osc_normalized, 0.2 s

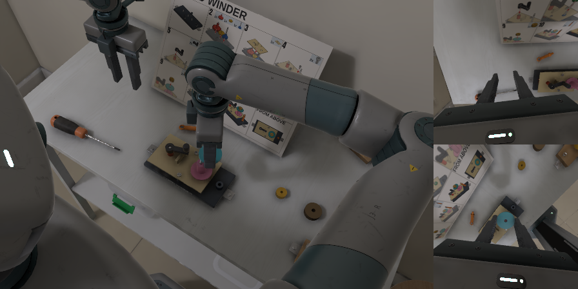R 444 29 131, 0 -1 -100, -86 -51 0, 49. L 502 315 129, 0 0 -100, 12 -99 0, 44. Base. Camera 79 -203 850, 46 27 -85, 55 -84 3

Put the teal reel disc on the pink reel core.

[-0.017, 0.029, -0.049, 0.000, 0.000, 0.000, 0.39, 0.000, 0.000, 0.000, 0.000, 0.000, 0.000, 0.32, 0.000, 0.000, 0.000]
